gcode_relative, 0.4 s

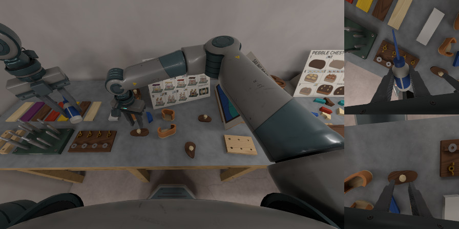R 454 183 87, 0 0 -100, 22 98 0, 36. L 431 411 218, 0 -1 -100, 61 -79 1, 37. Base. Head 0 52. Camera 131 4 581, 62 0 -79, 0 -100 0

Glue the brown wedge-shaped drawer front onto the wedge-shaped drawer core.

T1 G91 G1 X-0.3 Y0.3 Z-0.1 A0.4 B0.1 C0.6 S36.4
T2 G91 G1 X-0.1 Y0.0 Z0.8 A0.0 B0.0 C0.0 S26.7
